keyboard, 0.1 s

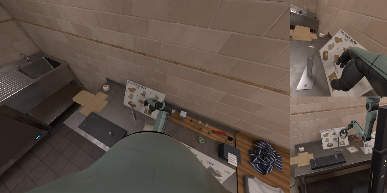R 24 777 449, -25 97 0, -32 -9 94, 56, tips 20 19 148, 30 94 150, 8 93 149, -13 48 80. Base. Head 6 53. Camera 963, 0 80 60, 100 0 0

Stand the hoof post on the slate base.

> a11 f9 w3 k2 q3 j2
